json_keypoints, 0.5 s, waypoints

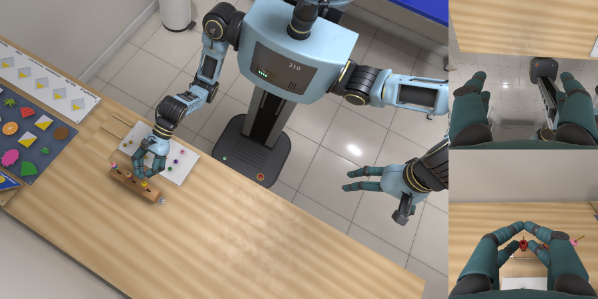R 576 -233 211, 84 -4 -54, -5 -100 0, 0, tips 19 -5 131, 19 8 130, -19 15 132, -19 -14 131. L 404 342 456, 0 0 -100, 0 -100 0, 112, tips 19 66 131, 19 -66 131, -19 -66 131, -19 66 131. Base. Camera 716 68 1078, -36 -12 -93, -47 88 6
{"right": {"points": [474.8, -227.8, 275.5, 576.1, -222.8, 210.6, 575.2, -242.7, 210.6], "thumb": [18.6, -5.2, 130.6], "index": [18.6, 7.9, 130.4], "middle": [-18.6, 14.6, 131.7], "ring": [-18.6, -14.3, 131.4]}, "left": {"points": [404.2, 342.3, 575.6, 404.1, 276.2, 455.8, 403.8, 407.9, 455.5], "thumb": [18.6, 66.1, 131.0], "index": [18.6, -66.1, 131.0], "middle": [-18.6, -66.1, 131.0], "ring": [-18.6, 66.1, 131.0]}, "base": [0.0, 0.0, 0.000]}

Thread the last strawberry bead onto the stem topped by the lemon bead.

{"right": {"points": [495.4, -228.8, 272.2, 596.6, -224.1, 207.2, 595.6, -244.1, 207.3], "thumb": [18.6, -3.4, 130.1], "index": [18.6, 3.5, 129.2], "middle": [-18.6, 8.0, 129.6], "ring": [-18.6, -9.1, 130.0]}, "left": {"points": [404.2, 342.6, 575.4, 404.1, 276.5, 455.5, 403.9, 408.2, 455.3]}}
